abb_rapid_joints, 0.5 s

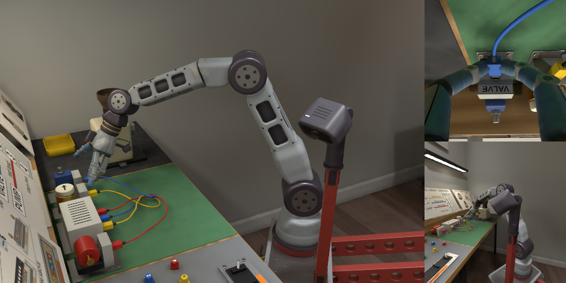R joints -8 20 91 25 42 -136, 953 166 55, 43 35 -83, -64 77 0, 10, tips 18 -14 146, 18 12 146, -18 102 129, -18 -102 129. Torso joints 99. Base. Camera 317 1211 698, 20 -88 -42, -98 -22 -1
MoveAbsJ [-8.3,19.7,91.2,24.8,42.4,-135.9], vmax, fine, tool0;
g_MoveTo 10.0;
Set_thumb [17.9,-13.5,146.3];
Set_index [18.4,12.5,145.7];
Set_middle [-18.4,101.5,129.3];
Set_ring [-18.4,-102.5,129.1];
Set_torso [98.6];
Set_base [0.0,0.0,0.0];

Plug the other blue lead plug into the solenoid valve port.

MoveAbsJ [-9.2,22.0,88.2,24.0,42.6,-134.3], vmax, fine, tool0;
g_MoveTo 0.0;
Set_thumb [18.5,15.8,129.0];
Set_index [18.4,-29.7,115.8];
Set_middle [-18.4,101.4,129.7];
Set_ring [-18.4,-102.4,129.2];
Set_base [0.1,0.0,0.0];
